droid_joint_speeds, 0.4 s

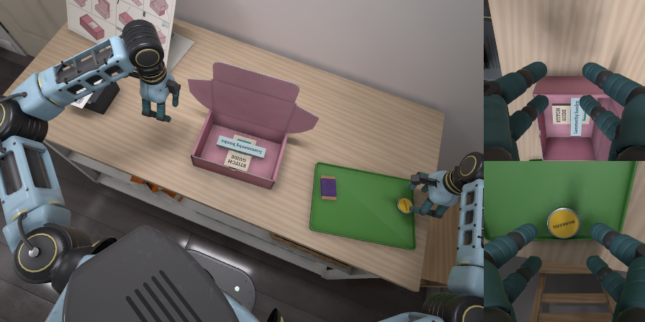R joints 92 61 -90 64 90 -91 -8, 536 -475 92, 0 0 -100, 98 19 0, 47, tips 19 -32 131, 19 31 131, -19 31 131, -19 -32 131. L joints 94 55 -76 101 96 -107 -129, 468 249 189, 0 0 -100, 100 7 0, 31, tips 18 24 131, 19 -24 131, -19 -24 131, -19 24 131. Torso joints 611. Base. Camera 137 -57 862, 37 9 -92, 37 -93 6

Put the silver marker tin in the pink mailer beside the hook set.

[-0.09, -0.01, -0.13, -0.01, 0.05, 0.20, -0.01, 0.52, 0.000, -0.008, 0.000, 0.000, 0.009, -0.002, 0.000, 0.009, 0.000, 0.000, -0.009, -0.001, 0.00, 0.00, 0.00, 0.00, 0.00, 0.00, 0.00, 0.72, 0.000, 0.000, 0.000, 0.000, 0.000, 0.000, 0.000, 0.000, 0.000, 0.000, 0.000, 0.000, 0.002, 0.000, 0.000, 0.000]
